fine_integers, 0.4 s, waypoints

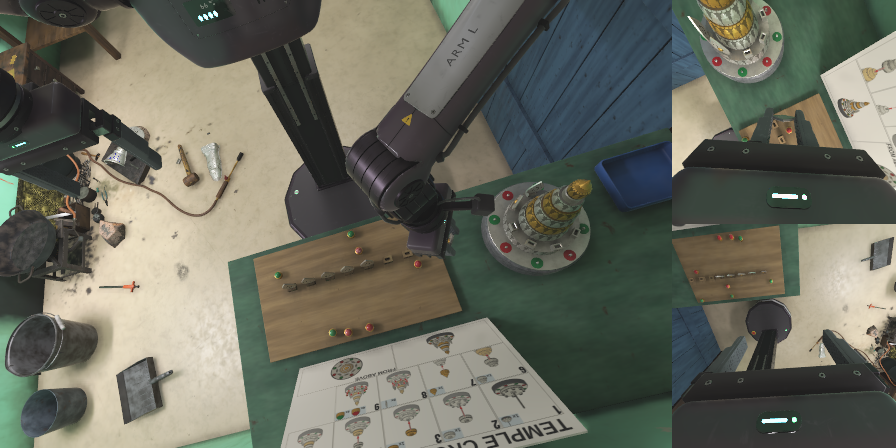R 363 -200 456, 0 0 -100, 0 -100 0, 110. L 505 229 171, 20 35 -91, 87 -49 0, 30. Base. Camera 640 101 778, -35 -10 -93, 23 95 -19
36332,-20049,45562,31403,13,-36,11000,50526,22880,17091,-24886,-14622,-5292,3029,0,0,0

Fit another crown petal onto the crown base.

36346,-20014,45597,31393,13,-30,11000,51826,28048,18361,-20586,-19301,-4465,25,9,0,1
